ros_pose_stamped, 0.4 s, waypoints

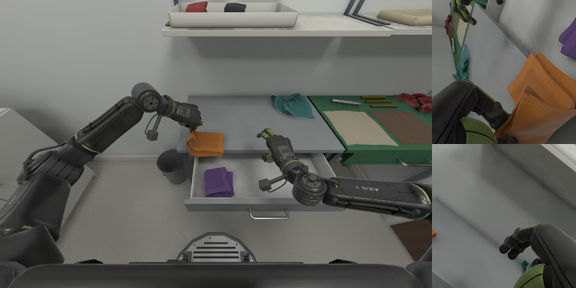R 446 -180 850, 64 12 -76, 75 13 65, 71, tips 15 3 124, 24 90 125, 7 90 125, -10 40 66, -22 39 60. L 537 97 873, 50 5 -86, 4 100 7, 2, tips 15 -36 126, 25 -52 126, 7 -54 126, -10 -43 56, -22 -42 51. Base. Head 0 50. Camera 99 -1 1280, 64 0 -77, 0 -100 0
right_pose: {position: {x: 0.4458, y: -0.1802, z: 0.8503}, orientation: {x: 0.602, y: 0.719, z: 0.267, w: 0.221}}
right_gripper: {position: 0.0714}
right_thumb: {thumb_x: 0.0150, thumb_y: 0.0033, thumb_z: 0.1243}
right_index: {index_x: 0.0240, index_y: 0.0896, index_z: 0.1249}
right_middle: {middle_x: 0.0067, middle_y: 0.0898, middle_z: 0.1251}
right_ring: {ring_x: -0.0098, ring_y: 0.0401, ring_z: 0.0661}
right_little: {little_x: -0.0216, little_y: 0.0387, little_z: 0.0595}
left_pose: {position: {x: 0.5366, y: 0.0974, z: 0.8729}, orientation: {x: 0.027, y: 0.965, z: 0.031, w: 0.260}}
left_gripper: {position: 0.0023}
left_thumb: {thumb_x: 0.0155, thumb_y: -0.0357, thumb_z: 0.1256}
left_index: {index_x: 0.0248, index_y: -0.0519, index_z: 0.1261}
left_middle: {middle_x: 0.0066, middle_y: -0.0541, middle_z: 0.1261}
left_ring: {ring_x: -0.0104, ring_y: -0.0429, ring_z: 0.0558}
left_little: {little_x: -0.0219, little_y: -0.0417, little_z: 0.0509}
base: {forward: 0.0000, left: 0.0000, turn_left: 0.000}
head: {pan: 0.000, tilt: 0.870}

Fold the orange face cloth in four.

right_pose: {position: {x: 0.4458, y: -0.1803, z: 0.8502}, orientation: {x: 0.602, y: 0.720, z: 0.267, w: 0.221}}
right_gripper: {position: 0.0721}
right_thumb: {thumb_x: 0.0151, thumb_y: 0.0028, thumb_z: 0.1243}
right_index: {index_x: 0.0239, index_y: 0.0898, index_z: 0.1249}
right_middle: {middle_x: 0.0066, middle_y: 0.0900, middle_z: 0.1251}
right_ring: {ring_x: -0.0099, ring_y: 0.0402, ring_z: 0.0657}
right_little: {little_x: -0.0214, little_y: 0.0386, little_z: 0.0595}
left_pose: {position: {x: 0.5366, y: 0.0692, z: 0.8758}, orientation: {x: 0.059, y: 0.956, z: 0.119, w: 0.261}}
left_gripper: {position: 0.0000}
left_thumb: {thumb_x: 0.0171, thumb_y: -0.0556, thumb_z: 0.1179}
left_index: {index_x: 0.0215, index_y: -0.0417, index_z: 0.1221}
left_middle: {middle_x: 0.0056, middle_y: -0.0446, middle_z: 0.1212}
left_ring: {ring_x: -0.0106, ring_y: -0.0425, ring_z: 0.0558}
left_little: {little_x: -0.0215, little_y: -0.0417, little_z: 0.0508}
base: {forward: 0.0000, left: -0.0002, turn_left: 0.000}
